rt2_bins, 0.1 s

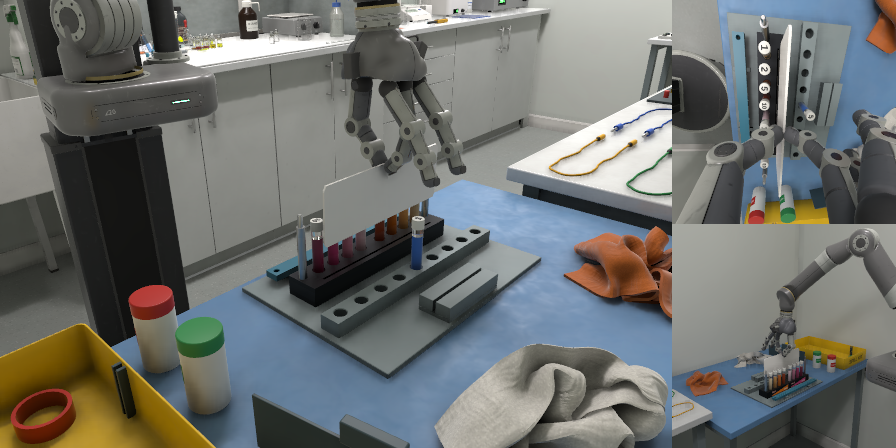R 579 236 183, 9 2 -100, 98 18 9, 0, tips 0 -12 175, 30 98 175, 0 8 178, -30 98 175. Camera 1157 -250 435, -75 51 -42, 57 82 -2

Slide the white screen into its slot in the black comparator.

0 127 128 119 128 128 128 255 128 128 128 128 128 128 128 128 128 128 128 128
